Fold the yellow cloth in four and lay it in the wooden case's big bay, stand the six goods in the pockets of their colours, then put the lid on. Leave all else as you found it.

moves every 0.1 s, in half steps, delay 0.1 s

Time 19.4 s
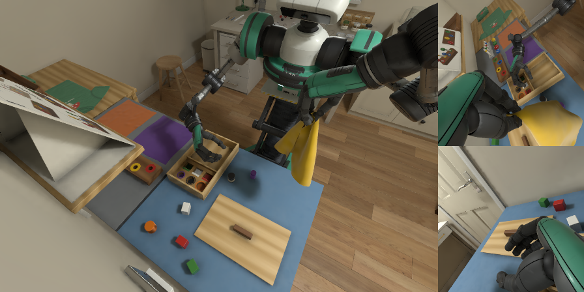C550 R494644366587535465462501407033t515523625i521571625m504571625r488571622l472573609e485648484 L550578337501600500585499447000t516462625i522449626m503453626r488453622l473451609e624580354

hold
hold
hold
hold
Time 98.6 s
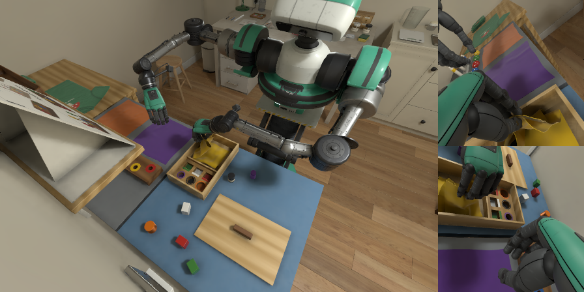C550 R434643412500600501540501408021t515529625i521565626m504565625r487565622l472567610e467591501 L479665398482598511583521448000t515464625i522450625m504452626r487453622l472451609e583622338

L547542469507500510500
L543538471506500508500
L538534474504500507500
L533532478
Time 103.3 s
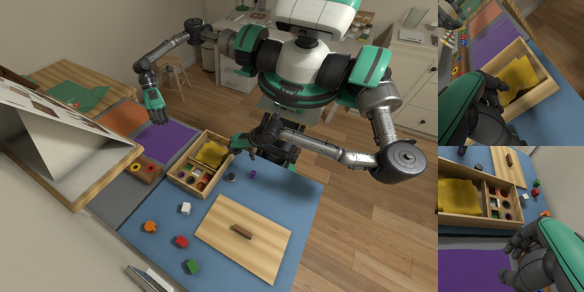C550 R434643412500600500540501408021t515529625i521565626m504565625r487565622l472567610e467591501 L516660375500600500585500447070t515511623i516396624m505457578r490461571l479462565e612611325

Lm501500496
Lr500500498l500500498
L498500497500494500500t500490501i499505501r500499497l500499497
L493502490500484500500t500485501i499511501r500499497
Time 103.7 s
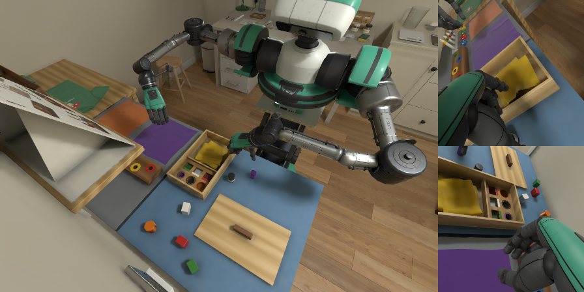C550 R434643412500600500540501408021t515529625i521565626m504565625r487565622l472567610e467591501 L516660374500600500585500448068t515510624i515398625m506457574r490461568l479462561e612611325

L488506479502472499500t500485501i500512501
L483510471502458499500t500488500
L479514461500444500500t500494500i500508499
L474516455498436501500t500494500i500508499
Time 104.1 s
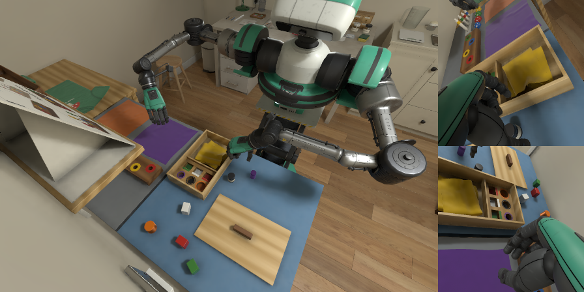C550 R434643412500600500540501408021t515529625i521565626m504565625r487565622l472567610e467591501 L513662369501600501596499473044t515493624i515411626m506457574r490460566l479461560e612612325

L473514453498436501500t500494500i500502500m500500499r500500499e489512505
L475512459500440500500t500498500i500501500m499500500r500500499e482512505
L479510468500452500500t500499500i500504500m499500500
L486508478498466501500t500496500i500509500m500500498r500499498l500500498
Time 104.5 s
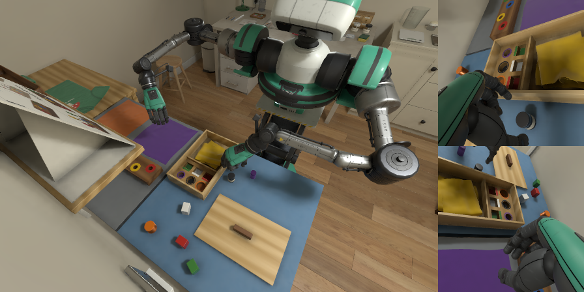C550 R434643412500600501540501408021t515529625i521565626m504565625r487565622l472567610e467591501 L508665361501600501599499513038t515489624i515416625m506457574r490460566l479461559e609615326

L491504487498480501500t500501500i500501500m501500500r500500501l501500500
Lt500501500i500498500r500500501l500500501
L501500497l500500501
Lm500500501
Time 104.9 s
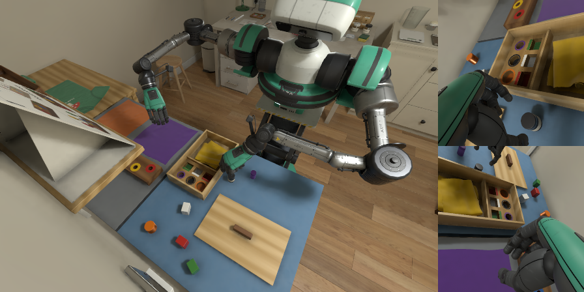C550 R434643412500600500540501408021t515529625i521565626m504565625r487565622l472567610e467591501 L507665359500600500598500522037t515489624i515418625m507457574r490460566l479461560e608616327

hold
L500502500t500497500i500503500
L500516500t500491500i500508500
L500534500t500488500i500512500
L502548499t500489500i500512500
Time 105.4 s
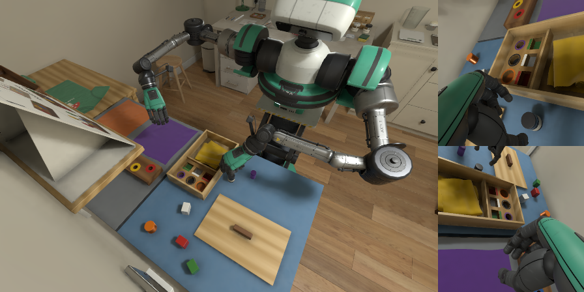C550 R434643412500600500540501408021t515529625i521565626m504565625r487565622l472567610e467591501 L507667359500600500598500522029t515484624i515423625m506457574r490460566l479461560e608617327

L502556499t500490500i500512500
L502550499t500492500i500505500
L501536502t500497500i500504500
L503522501
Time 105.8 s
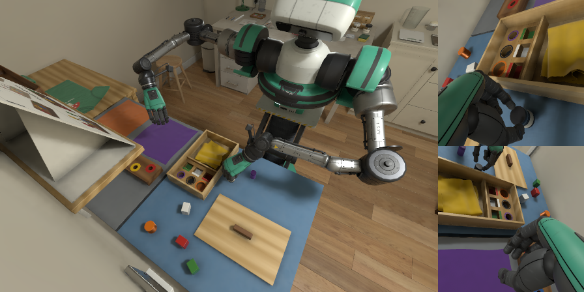C550 R434643412500600500540501408021t515529625i521565626m504565625r487565622l472567610e467591501 L507677358500600500598500522013t515473625i515433626m506457574r490460566l479461560e609622329

Lt501494498i502511497m500500499r500500499l500500499
L500502500t501491498i502512497m500500497r500500497l501500497
Lt501488497i502513497
Lt501486497i501513497m500500497r500500497l501500497
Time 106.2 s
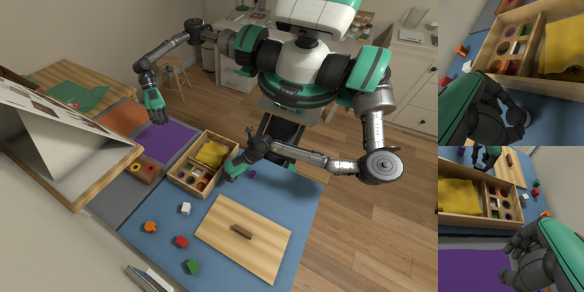C550 R434643412500600500540501408021t515529625i521565626m504565625r487565622l472567610e467591501 L507679358500600500598500522014t515475625i515435625m507456572r490460564l479461558e609622329

Lt502485496i502514496m500500497r500500497l500500498
Lt502484496i502515495m500500497l500500498
Lt502483496i503516495m500500497r500500497l500499498
Lt502482495i503517494m500500497l501499498
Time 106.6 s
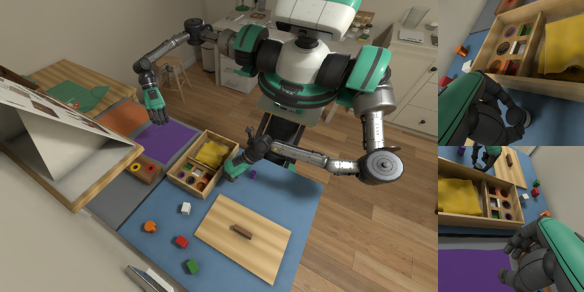C550 R434643412500600500540501408021t515529625i521565626m504565625r487565622l472567610e467591501 L507679359500600500598500522013t515474625i515435626m507456568r490460560l479460555e609622329

L500490500t502481494i503518494m500500497r500499497l501499498e498488497
L500474500
L500448500t502481495m500500497l500499498
L498424501
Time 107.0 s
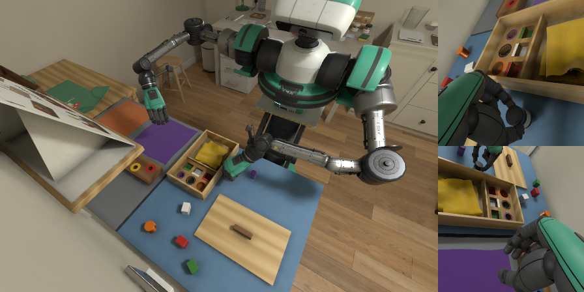C550 R434643412500600500540501408021t515529625i521565626m504565625r487565622l472567610e467591501 L507674359500600500598500522013t515474624i516435625m507456565r490459558l479459552e609620328

L478414500m500499498r499499499
L445424496
L412448494e417472509
L392474493r500499499l500499499e403480521
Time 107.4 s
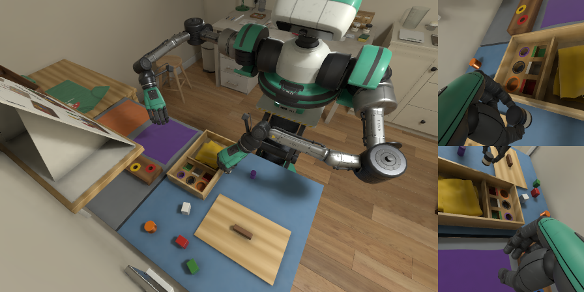C550 R434643412500600501540501408021t515529625i521565626m504565625r487565622l472567610e467591501 L497660358500600500598500522014t515474624i516435625m507455563r490459557l479459551e599613328

L382492492e400488533
L379498492e400492545
L387504493e407494552
L400516494e418498554
